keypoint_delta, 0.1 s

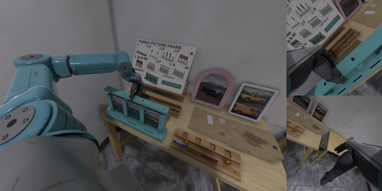R 468 323 -133, 0 100 0, 77 0 64, 96, tips 15 -12 123, 21 106 124, 4 106 125. L -40 409 493, -11 97 -20, -51 -23 -83, 31, tips 15 -1 125, 20 -46 117, 5 -47 116. Base. Head 51 39. Camera 606, 0 63 77, 100 0 0

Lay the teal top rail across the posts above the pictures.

R500500500t500500500i500500500m500500500 L500502500508502512492496487t502470499i500512493m500510493 B500500500
